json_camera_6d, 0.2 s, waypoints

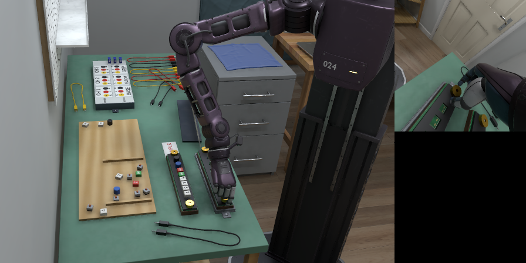R 80 191 1284, -8 84 53, 31 53 -79, 19, tips 13 17 104, 13 60 105, 5 37 55, -9 35 48, -19 35 44. Base. Camera 896, 7 -84 -54
{"arm": {"position": [0.080, 0.191, 1.284], "rotation": [0.948, -0.104, 0.301, 0.309, 0.527, -0.792], "gripper": 0.019, "thumb": [0.013, 0.017, 0.104], "index": [0.013, 0.060, 0.105], "middle": [0.005, 0.037, 0.055], "ring": [-0.009, 0.035, 0.048], "little": [-0.019, 0.035, 0.044]}, "base": [0.000, 0.000, 0.000]}

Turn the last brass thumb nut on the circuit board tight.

{"arm": {"position": [0.080, 0.191, 1.284], "rotation": [0.667, -0.359, 0.653, 0.741, 0.406, -0.534], "gripper": 0.021, "thumb": [0.013, 0.016, 0.104], "index": [0.013, 0.061, 0.105], "middle": [0.005, 0.036, 0.061], "ring": [-0.009, 0.034, 0.053], "little": [-0.018, 0.033, 0.048]}, "base": [0.000, 0.000, 0.000]}
